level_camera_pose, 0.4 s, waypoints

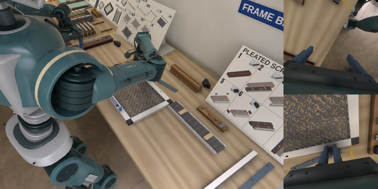R 12 700 881, 1 100 1, -54 0 84, 15. L -366 596 932, -1 100 0, -67 0 -74, 110. Base. Camera 1577, 0 70 71, 100 -1 0
R503675470501600501446500584015 L409649483499600500433500426110 B500500500

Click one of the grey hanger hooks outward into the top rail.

R503675470501600501446500584026 L408649483
